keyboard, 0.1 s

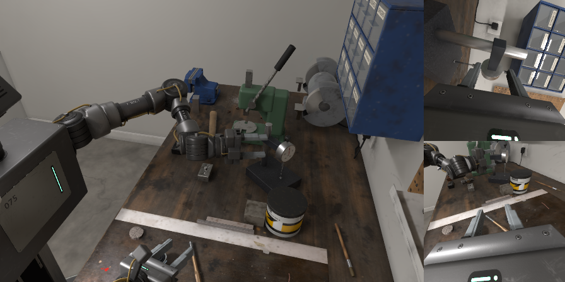R -75 587 403, 50 30 81, 86 -13 -49, 46. L 162 575 772, 100 1 5, 1 -100 0, 58. Camera 721, 0 58 81, 100 0 0

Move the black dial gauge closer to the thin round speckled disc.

L> d13 w2 q1 x4
